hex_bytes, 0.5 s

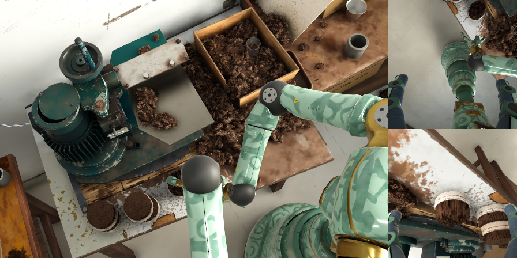R -17 1252 297, -43 88 19, -42 0 -91, 83, tips 0 -56 93, 0 55 93. L -28 875 198, 0 100 0, 33 0 94, 83, tips 0 50 96, 0 -49 97. Camera 1341, -5 93 37, 100 6 0

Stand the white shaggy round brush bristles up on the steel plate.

6C37E59A68008008000008008008008008008008018047FB800800800000800800800800800800
